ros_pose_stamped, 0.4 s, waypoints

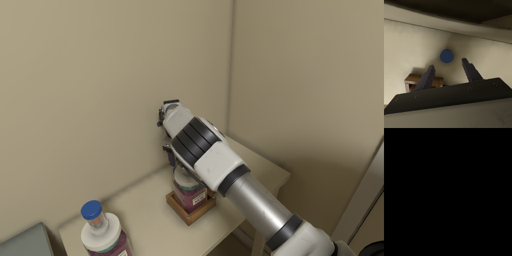R 872 -236 82, 2 -2 -100, 26 -97 2, 66. Camera 353 218 688, 57 -60 -56, -74 -67 -4
pose: {position: {x: 0.8725, y: -0.2362, z: 0.0818}, orientation: {x: 0.992, y: 0.129, z: 0.007, w: 0.010}}
gripper: {position: 0.0656}

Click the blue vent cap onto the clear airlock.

pose: {position: {x: 0.8711, y: -0.2328, z: 0.0183}, orientation: {x: 0.992, y: 0.129, z: 0.004, w: 0.007}}
